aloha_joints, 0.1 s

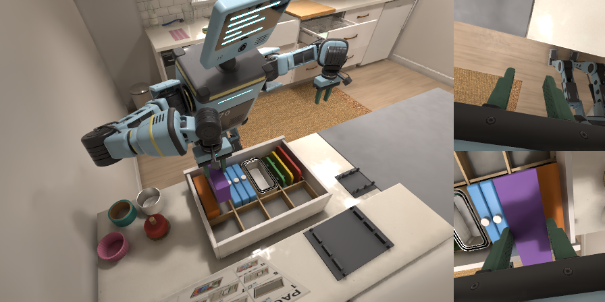R joints 137 56 -91 120 -71 98 74, 405 -245 221, 0 0 -100, -15 -99 0, 46. L joints 132 91 -83 136 108 -107 39, 300 390 196, 0 0 -100, -14 -99 0, 41. Torso joints 423. Base. Camera 825 -419 802, -60 32 -73, 52 85 -6
[2.303, 1.583, -1.447, 2.367, 1.879, -1.866, 0.687, 0.37, 2.391, 0.973, -1.592, 2.101, -1.232, 1.715, 1.296, 0.42, 0.423, 0.000, 0.000, 0.000]

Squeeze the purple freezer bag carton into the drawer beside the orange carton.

[2.303, 1.584, -1.447, 2.368, 1.879, -1.866, 0.685, 0.37, 2.342, 0.980, -1.608, 2.138, -1.278, 1.670, 1.314, 0.40, 0.423, 0.000, 0.000, 0.000]
